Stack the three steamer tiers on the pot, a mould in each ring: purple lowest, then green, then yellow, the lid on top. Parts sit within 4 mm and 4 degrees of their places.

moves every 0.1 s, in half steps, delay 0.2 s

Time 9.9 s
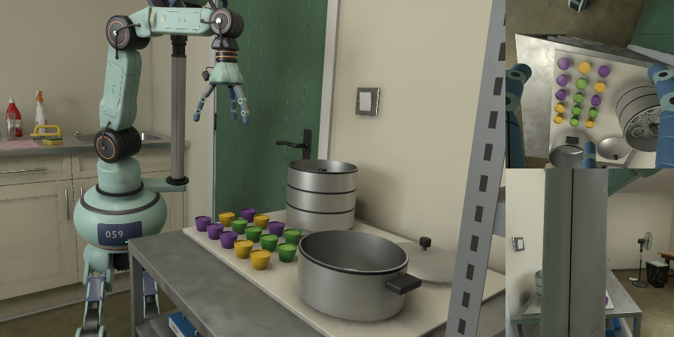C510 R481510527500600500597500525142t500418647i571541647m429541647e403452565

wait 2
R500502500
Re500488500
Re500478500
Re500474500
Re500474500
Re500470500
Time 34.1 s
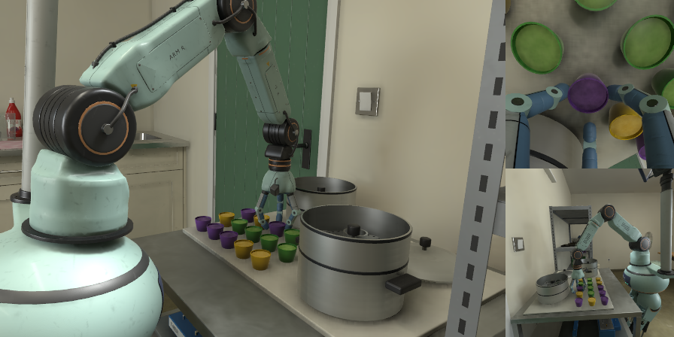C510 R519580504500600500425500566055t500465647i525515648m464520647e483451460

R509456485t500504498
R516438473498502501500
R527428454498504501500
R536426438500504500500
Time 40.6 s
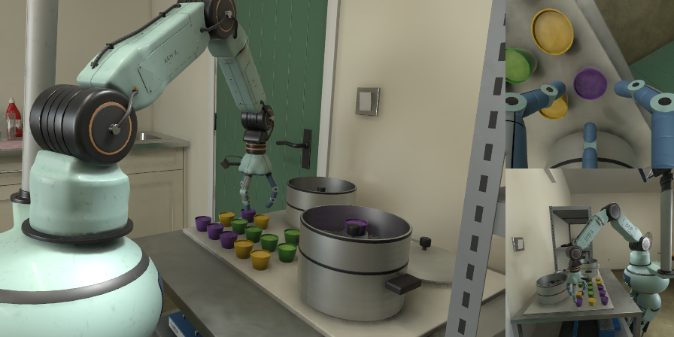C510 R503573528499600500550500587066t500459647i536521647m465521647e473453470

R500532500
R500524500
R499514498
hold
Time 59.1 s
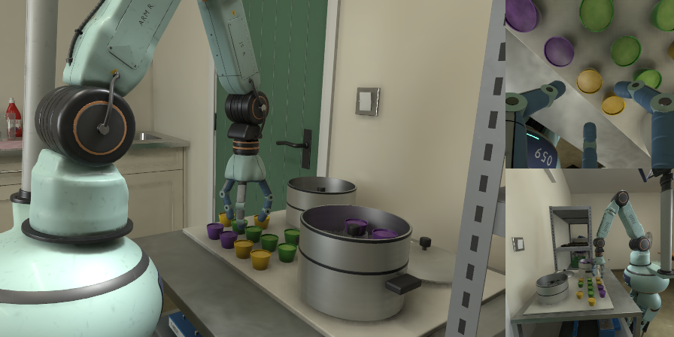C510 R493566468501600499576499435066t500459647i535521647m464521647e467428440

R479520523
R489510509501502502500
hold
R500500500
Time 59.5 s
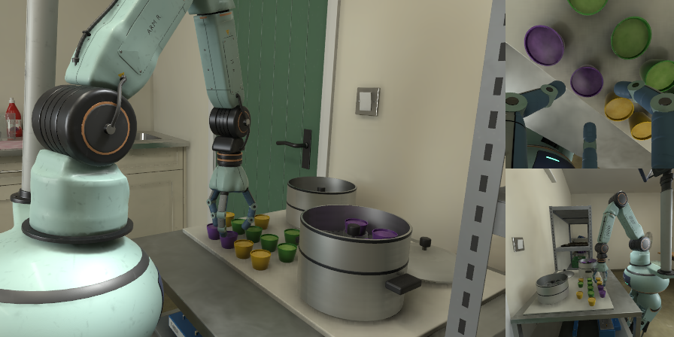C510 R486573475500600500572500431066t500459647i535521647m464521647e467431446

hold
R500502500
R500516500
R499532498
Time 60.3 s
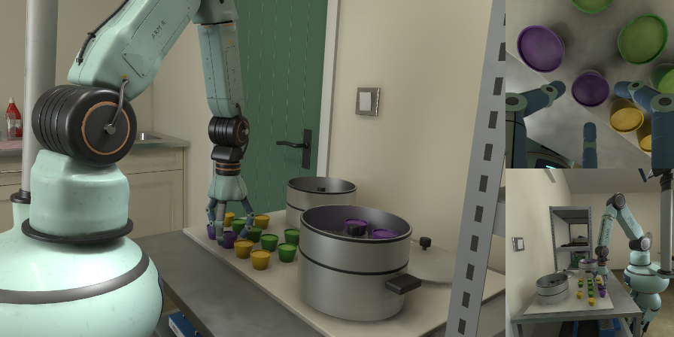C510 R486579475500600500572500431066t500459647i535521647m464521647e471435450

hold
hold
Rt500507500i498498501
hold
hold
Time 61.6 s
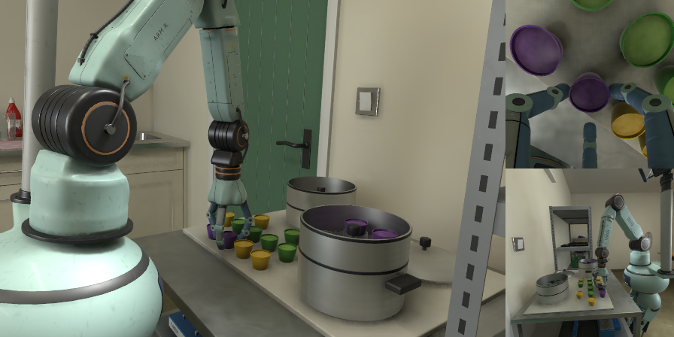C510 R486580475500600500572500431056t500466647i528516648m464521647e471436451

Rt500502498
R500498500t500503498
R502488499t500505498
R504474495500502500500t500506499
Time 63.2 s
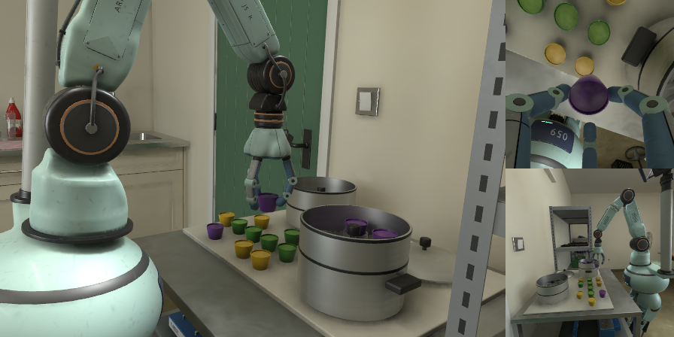C510 R511544442500600501541501409053t500467647i524517648m464521647e456417416

R563486417497528499500
R562510419499528498500
R554530429499524498500
R544540443497520499500
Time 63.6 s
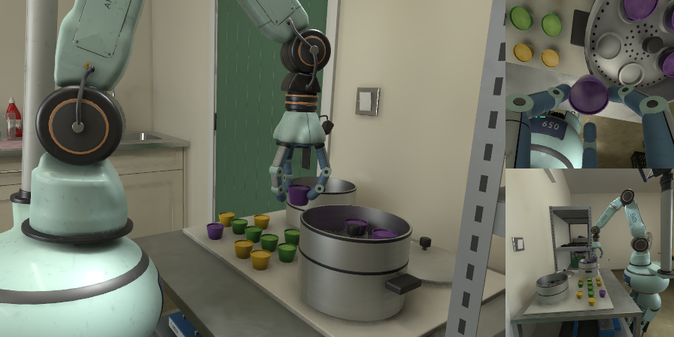C510 R524538424500600501521501402053t500467647i524517648m464521647e461418412

R530536462497514499500
R518526476499508498500
R508514490
R501504497
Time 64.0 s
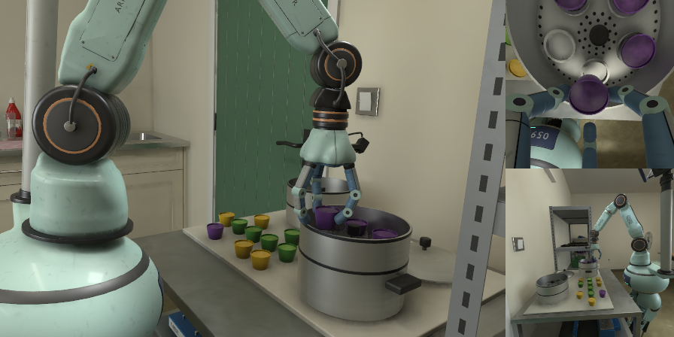C510 R532545413499600501508501400053t500467647i524517648m464521647e471422411

R500500500
hold
R500504500
R501518502
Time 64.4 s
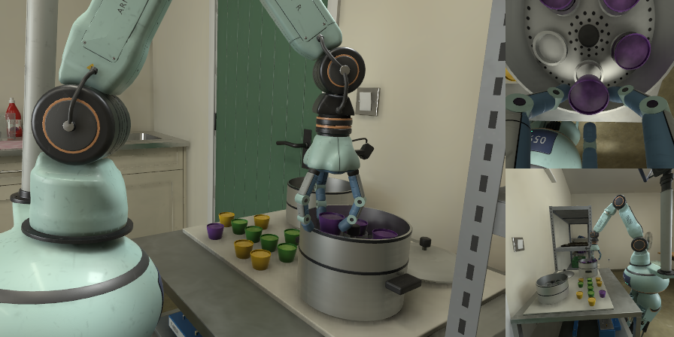C510 R533546413500600500507500400053t500467647i524517648m464521647e471422411

R502534503
R502540503
R501536502
R498528501
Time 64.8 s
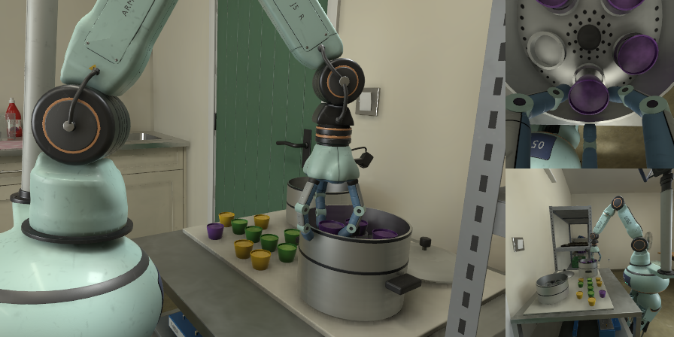C510 R533552413500600500507500400053t500467647i524517648m464521647e476424411

R498518501
R500510500
hold
hold
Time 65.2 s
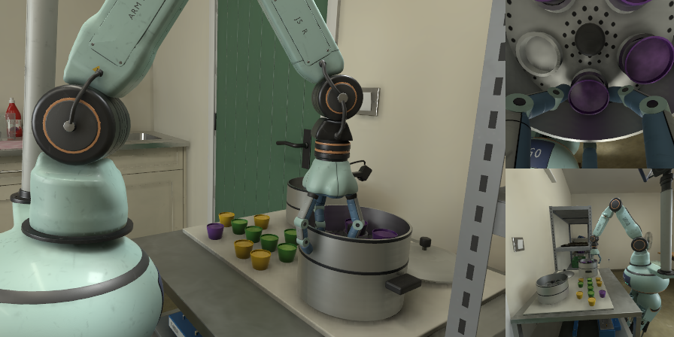C510 R533557413500600500507500400053t500467647i524517647m464521647e479426412

R500500500t500499500i498497499
R500498500i499499500
R500496500i501501500m499501500
R500492500t500498500i503502500m497502500
R498484504t500496500i505503500m495503500
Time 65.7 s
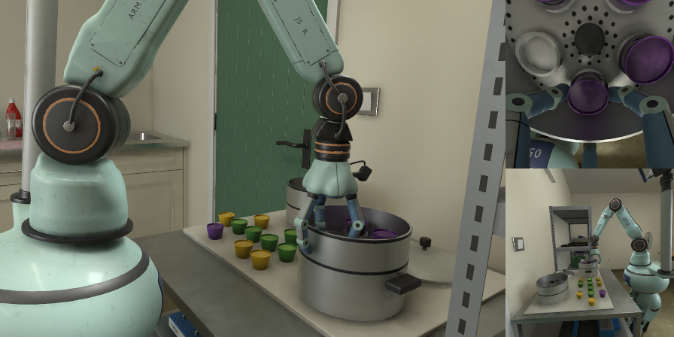C510 R533556413500600500507500400054t500465647i524517648m464521647e479426411

R492474510t500493500i512505499m496502500
R484458522500502500500i509503499m500499500
R474444533t500497500m504498500
R462446551498502501500i502500500
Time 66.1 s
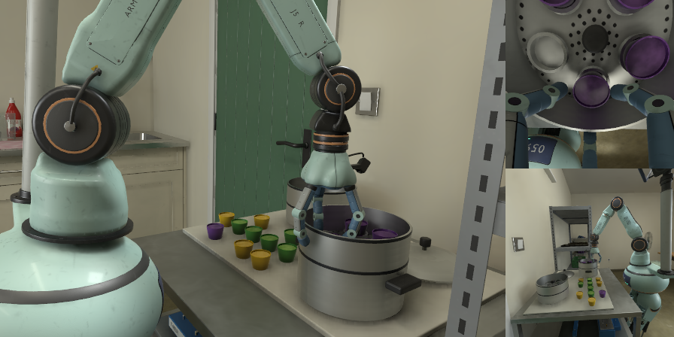C510 R531550416500600500506500400068t500459647i534521647m461523647e473423412

R452458566498504501500
R443480577500504500500i500499500
R435502584501504502500
R435520587501504502500
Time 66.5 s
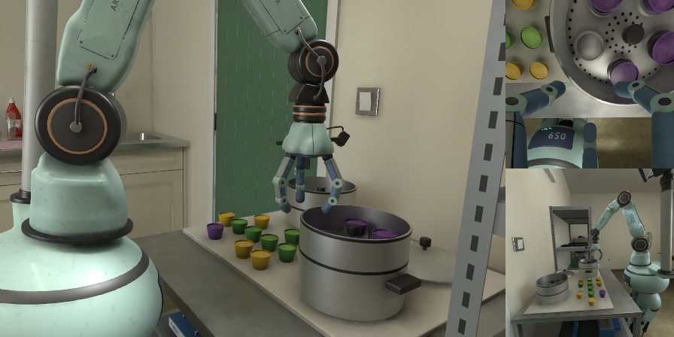C510 R521541429501600499504499400067t500459647i536521647m464521647e460418415

R437534586503506501500
R435544587503506501500
R437548586501504502500
R437550583501504502500
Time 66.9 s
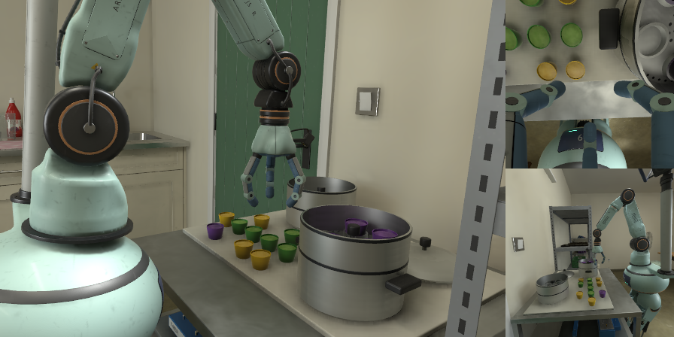C510 R506548448501600499500499400066t500459647i536521647m464521647e458419420

R437552583503504501500
R437550583503504501500
R437550583501504502500
R437552586501506502500
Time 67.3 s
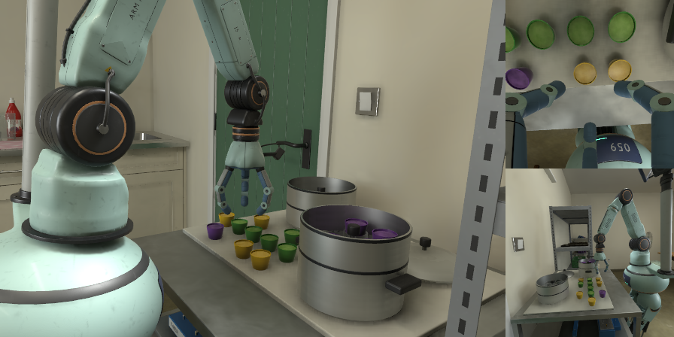C510 R493558467500600499497499400066t500459647i536521647m464521647e462423432

R440550584
R446546575503504501500
R453540564
R465528546503502501500
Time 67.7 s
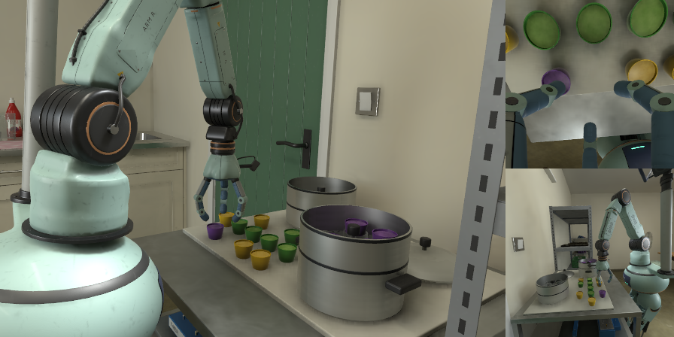C510 R479569484500600499494499400066t500459647i536521647m464521647e462430448

R478518529
R491508513
hold
hold
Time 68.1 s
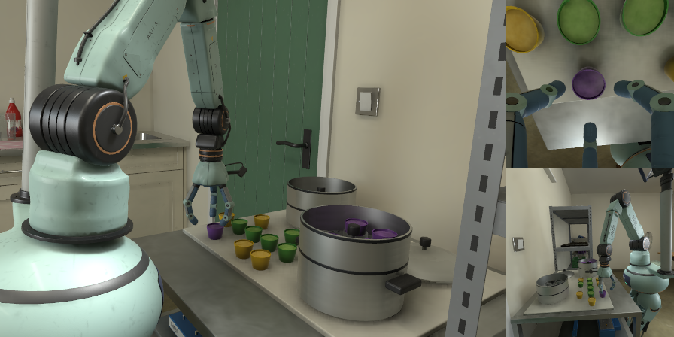C510 R474573492500600500493500400066t500459647i536521647m464521647e461433454

R499516498
R499532498
R499534498
R500524500
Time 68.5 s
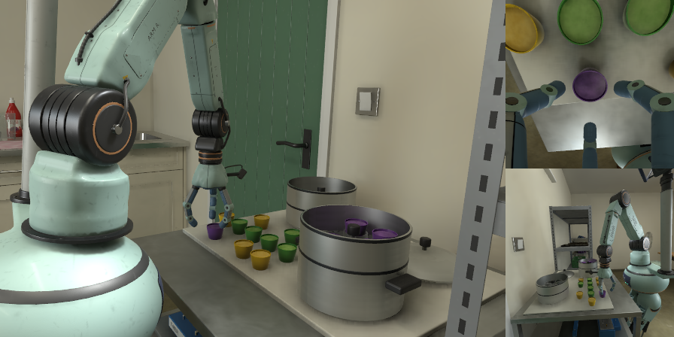C510 R474577491500600500493500400066t500459647i536521647m464521647e462435457

R499514498
hold
hold
hold
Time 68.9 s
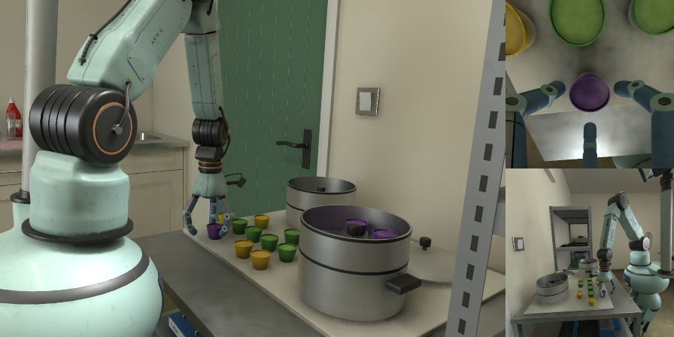C510 R474580491500600500493500400066t500459647i536521647m464521647e463438459

Rt500507500i497499501
hold
Ri497498501
Ri497498501
Ri496497500
Ri496497500
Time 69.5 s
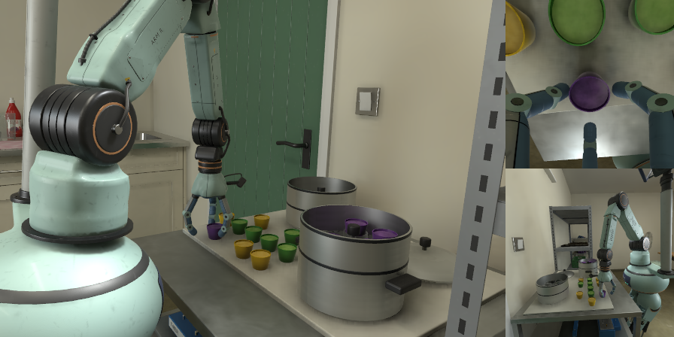C510 R474580491500600500493500400060t500465647i533519648m464521647e463437459

Ri495497500
Ri495497500
Ri495497500
Ri495497499
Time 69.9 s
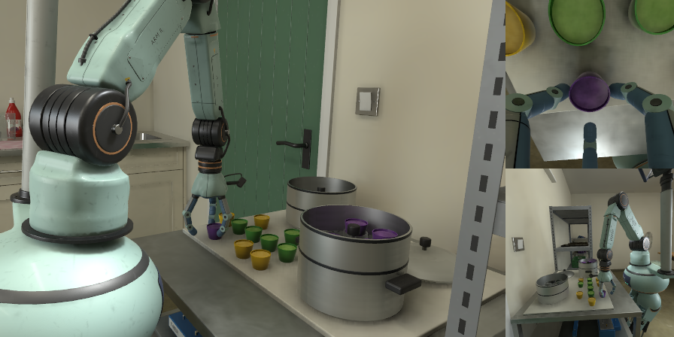C510 R474580491500600500493500400056t500466647i528516648m464521647e463437459

Rt500502499i494497498
Ri495497498
Rt500504498
R505492497500502500500t500505498
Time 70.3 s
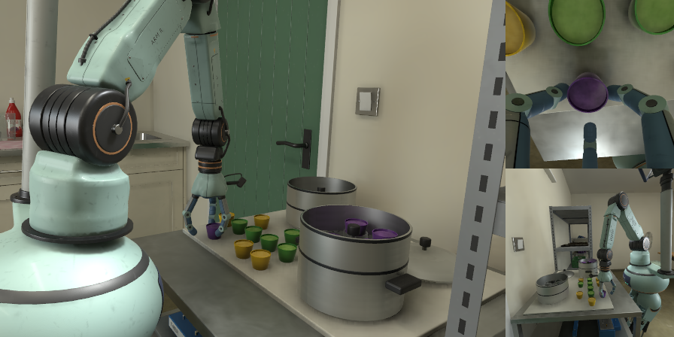C510 R474580491500600500493500400054t500465647i524515648m464521647e463437459

R512482490500506500500t500506498
R524468475500510500500
R537458462500516500500
R550450451500522500500
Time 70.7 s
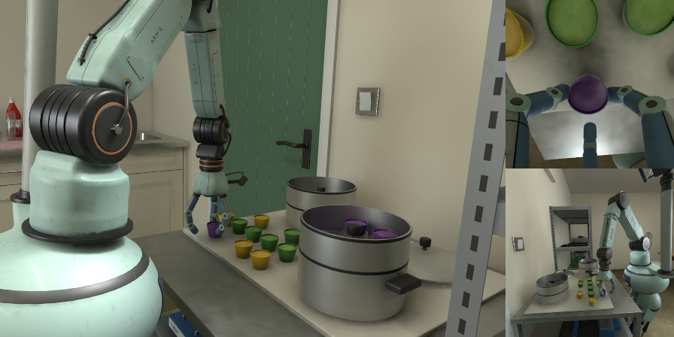C510 R476577489500600500490500401053t500466646i524516647m464521647e463435455

R559444443499524498500
R563442438497524499500
R563444438498526501500
R564444437500526500500
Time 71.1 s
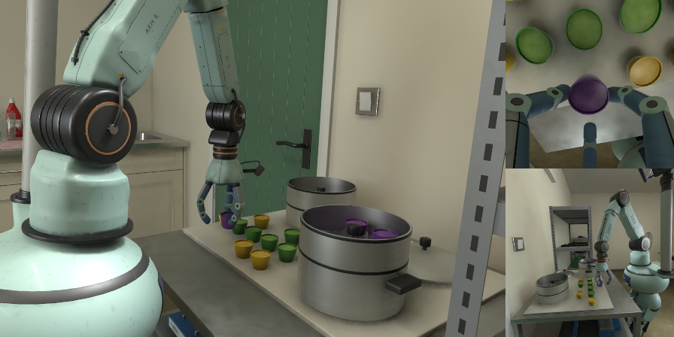C510 R487566478500600500474500403053t500467646i524516647m464521647e464427440

R564444437499526498500
R564442437497526499500
R564442437497526499500
R564444440499526498500
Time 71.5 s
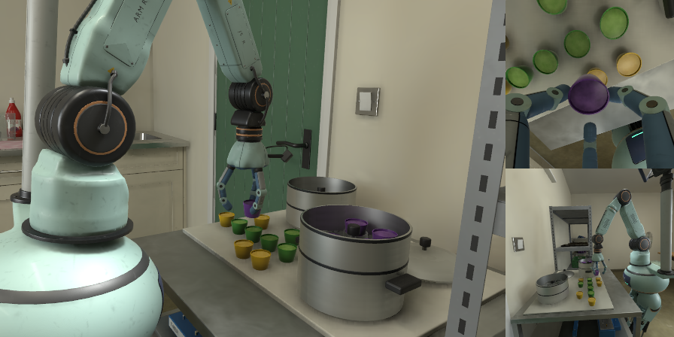C510 R501553464500600501455501411053t500467646i524516647m464521647e462421427

R565446439497526499500
R566450436497528499500
R564458437499526498500
R563480438499526498500
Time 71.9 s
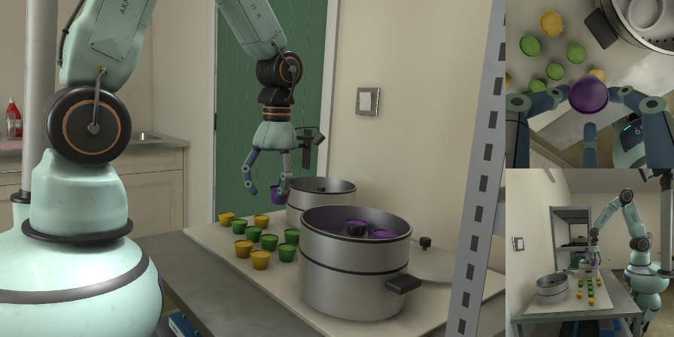C510 R515541450500600500438500422053t500467646i524517647m464521647e460419419

R560504442497524499500
R547528455498518501500
R534542468500514500500
R520540483499508498500
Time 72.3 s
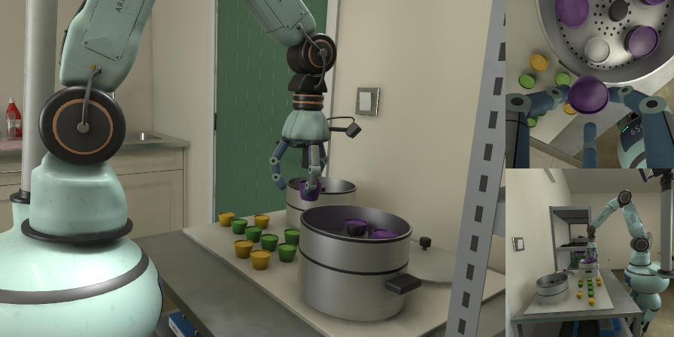C510 R529538437500600500424500434053t500467646i524517647m464521647e466421417

R507528493
R501514497
hold
hold
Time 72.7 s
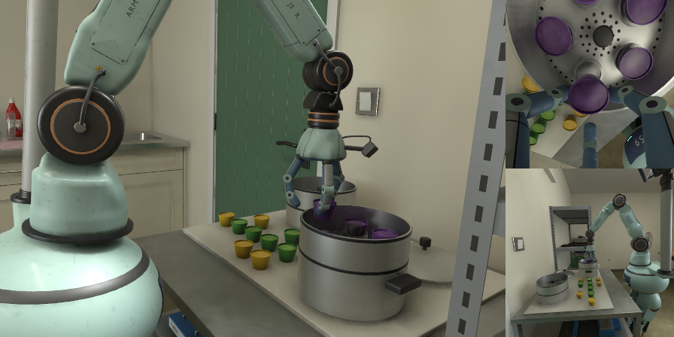C510 R532546434500600500421500438053t500467646i524517647m464521647e472423418

hold
R503518501
R506536501
R504540502500502500500
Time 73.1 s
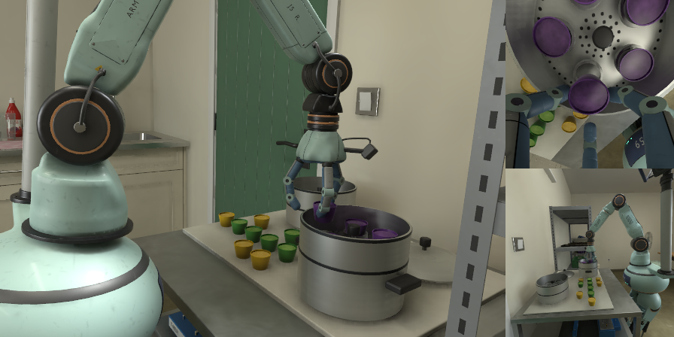C510 R532548434500600500421500438053t500467646i524517647m464521647e473424418

R500534500
R500526500
R500518500
R500510500
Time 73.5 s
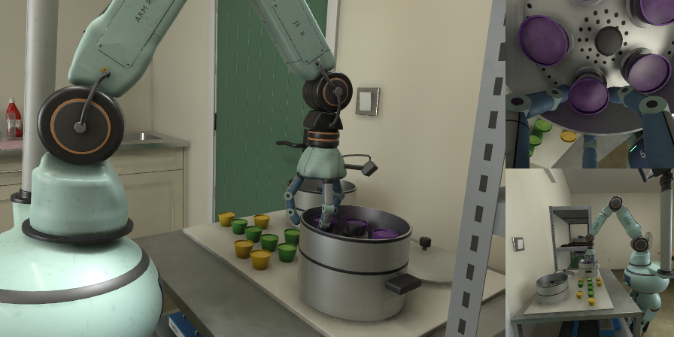C510 R533555434500600500421500439053t500467646i524517647m464521647e478427420

hold
hold
Rt500499501i498497499
R500498500t500500501i499499500
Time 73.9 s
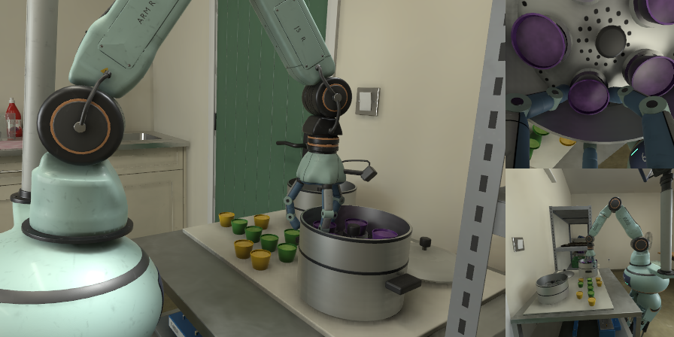C510 R533557434500600500421500439053t500467646i524516647m464521647e479427420

R500496500t500499500i501501500m499501500
R500492500t500498499i503502500m497502500
R500484500t500496499i505503500m495503500
R500472504500498500500t500494500i512505499m497501500
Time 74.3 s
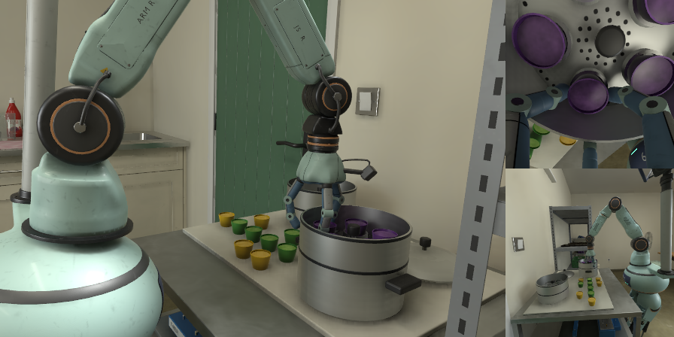C510 R533556434500600500421500439056t500465646i525518648m464522647e478427420

R503454515500496500500i510503500m502499500
R507442529500494500500i507502500m503498500
R512444552500492500500i503500500m503498500
R515456571500488500500
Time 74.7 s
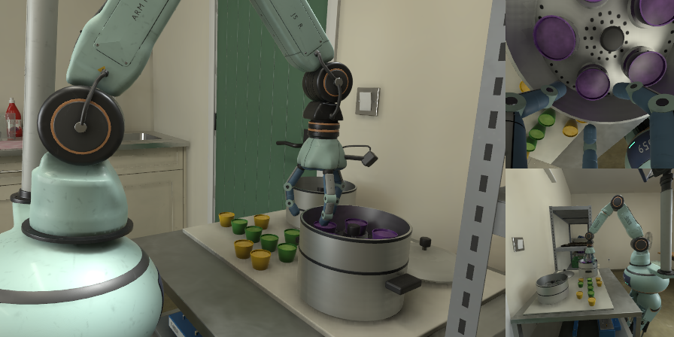C510 R534546437500600500423500437067t500459646i535521647m463522647e473424419

R519480588500484500500i500499499
R522500600500480500500
R523512606501480502500
R523516606501480502500
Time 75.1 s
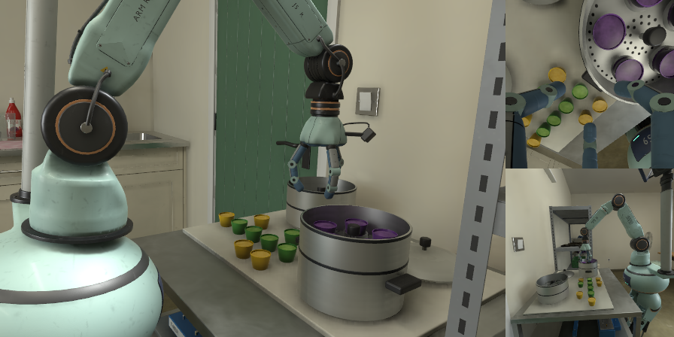C510 R537541456500600499431500428066t500459646i535520647m464521647e475426426

R523518606502480499500
R523518609502480499500
R523516609502480499500
R523516606502480499500
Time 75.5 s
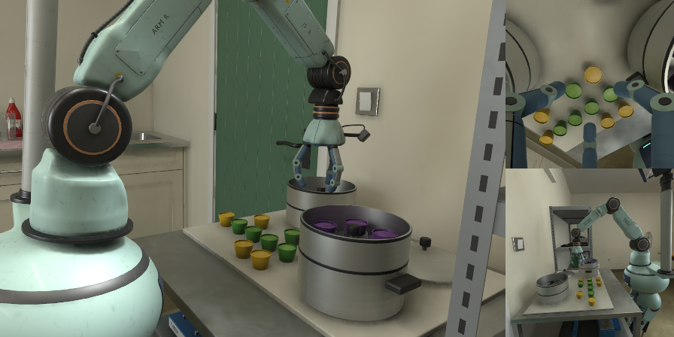C510 R542544480500600499442499418066t500459646i535520646m464521647e482435438

R522518605502480499500
R524518608503480501500
R524518608503480501500
R522518607502482499500
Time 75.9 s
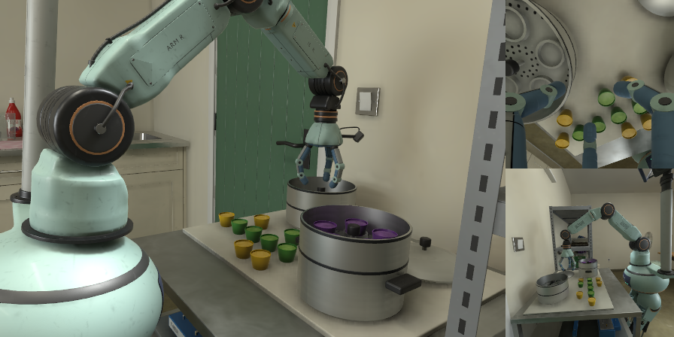C510 R547548503500600499456499410066t500459646i535520646m464521647e488449452

R520516597502482499500
R518512579502486499500
R512508556502490499500
R508506535502494499500
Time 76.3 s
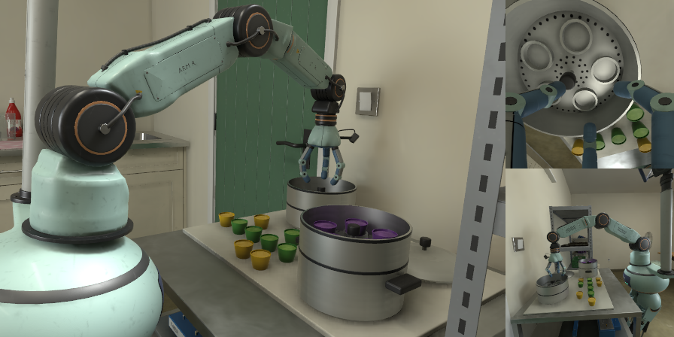C510 R551551524500600499468499405066t500459646i535520646m464521647e493467464

R504502517
hold
hold
R502500499
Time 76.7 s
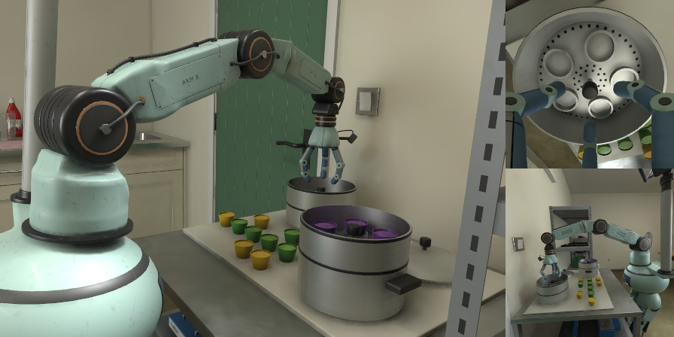C510 R552552529500600500470500404066t500459646i535520646m464521647e494474467

R502502499t500505500i495497500m506497499
R500514500t500511500i490494500m511494499
R500528500t500511500i490494500m511494500
R500536500t500502500i497498500m503498500
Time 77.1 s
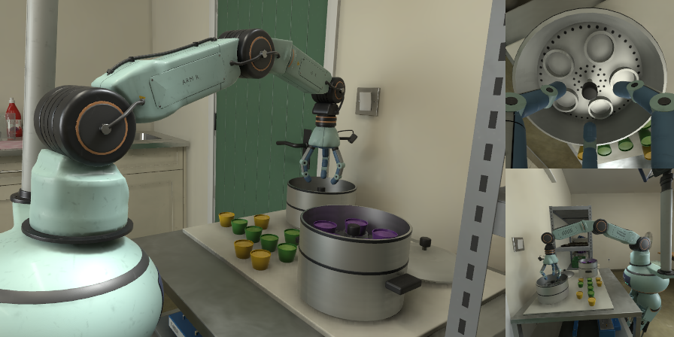C510 R552553529500600500470500405057t500464646i531518646m468519646e494474467

R500536500t500509498i488493496m512493496
R500528500t500503500i496498499m504497499
R500516500t500511497i487492495m513492495
R500506500t500500501i500500501m500500501
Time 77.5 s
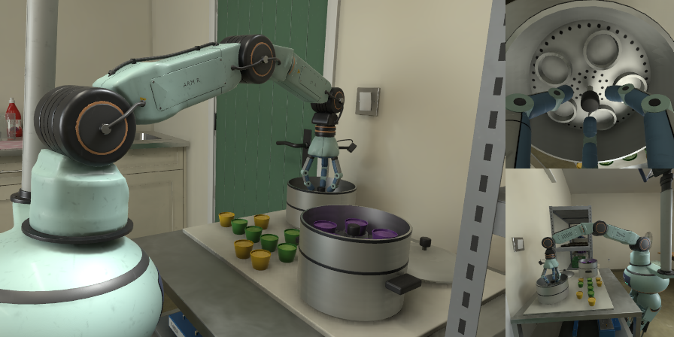C510 R552560529500600500470500405034t500473645i521512645m479512645e495477468

R500502500t500498501i504503502m496502502
hold
Ri505503502
Rt500505501i496498501m504498501
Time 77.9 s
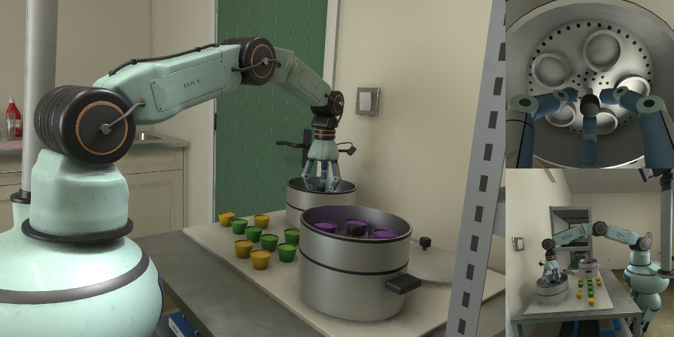C510 R552561529500600500470500405036t500473646i522513646m478513646e495477468

Rt500511500i491494500m510495500
Rt500512500i490494500m510494500
Rt500507500i494496500m506497500
Rt500505497i493496496m507496496
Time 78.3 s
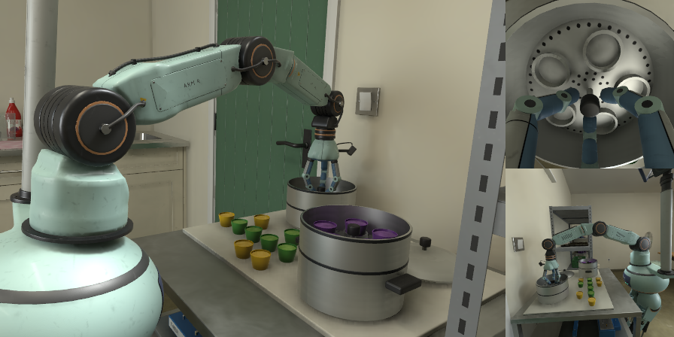C510 R552561529500600500470500405022t500481647i517510647m484510647e495477468

Rt500512493i484491490m517490490
Rt500520488i475486482m525485482
Rt500514493i482490489m518489489
Rt500513494i483491490m517490490
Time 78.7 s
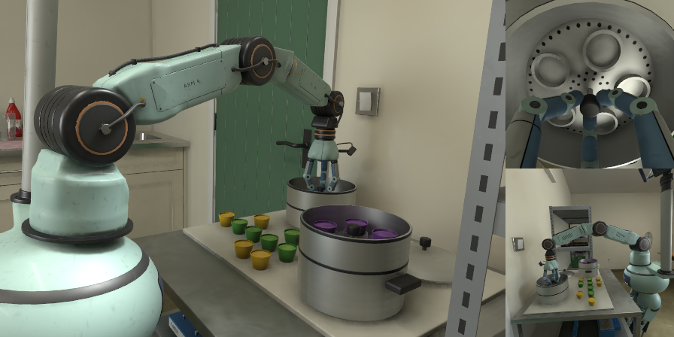C510 R552561529500600500470500405017t500483645i515508646m485508646e495477468

R500494500
R500490500
R500482500
R500472496
R498458482t500514493i482490489m518490489
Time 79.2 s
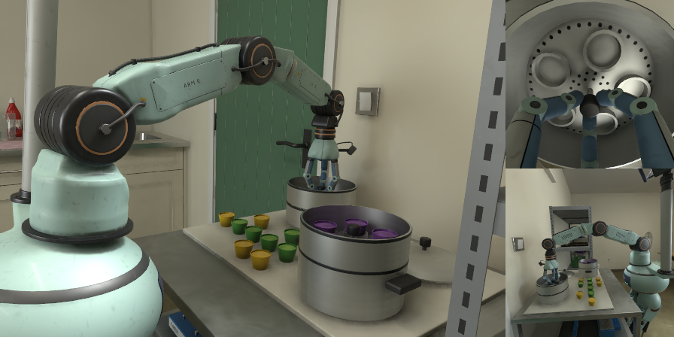C510 R552560529500600500470500405018t500483646i515508646m485508646e494476468

R499448465t500516492i480488488m521489487
R498446442t500518490i477487485m523487484
R497448421t500519490i476487484m524487484
R495454408
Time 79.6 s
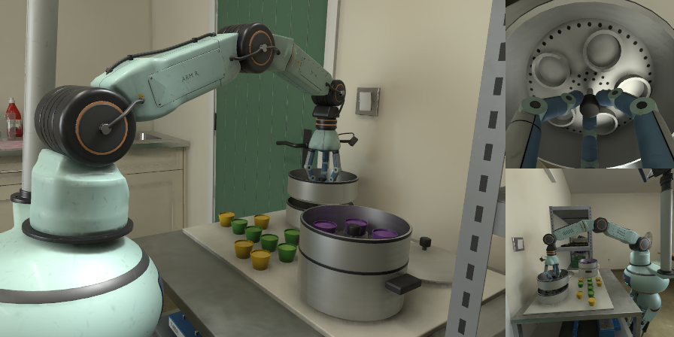C510 R552551524500600500470500404018t500483646i515508646m485508646e493464462

R495458401
R494462399
R494462399
R495460401
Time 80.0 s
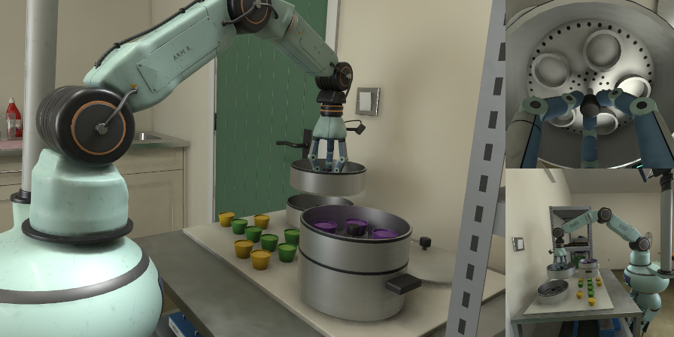C510 R551542503500600501470501405017t500484645i515509646m486509646e489447449

R496462398
R495468396
R496476398498498501500
R496486398
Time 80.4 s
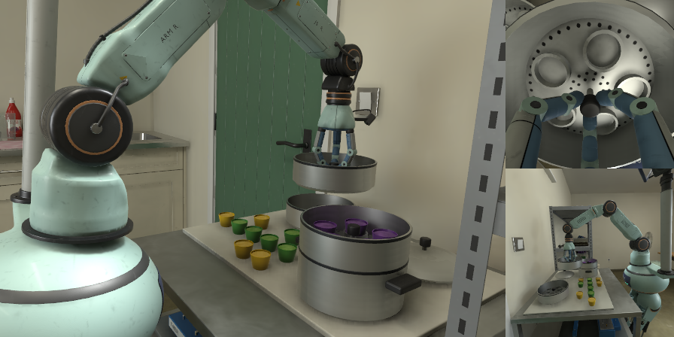C510 R550534481500600501470501405017t500484645i515509646m486509646e483435436

R495494393
R496498391
R496500391
R495502393
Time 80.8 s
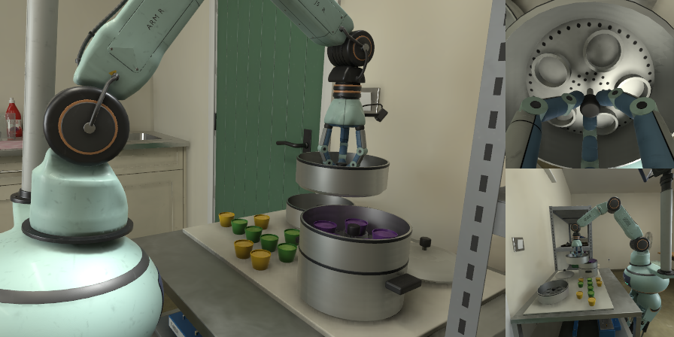C510 R550531458500600500471501404017t500484645i515509646m486509646e479428425

R495504396
R495504408
R496504424
R497504447
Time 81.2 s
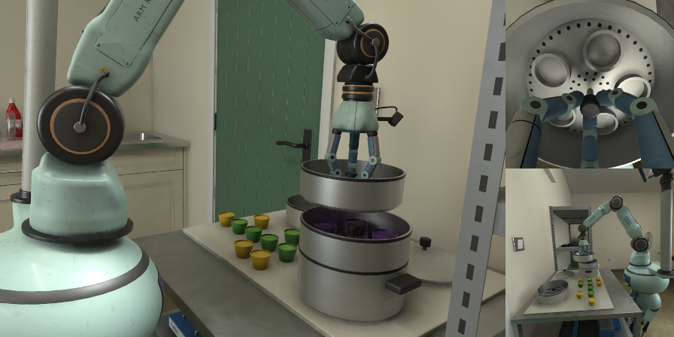C510 R549532434500600500471500404017t500484645i515509646m486509646e476425417

R498504468
R499502487
hold
hold
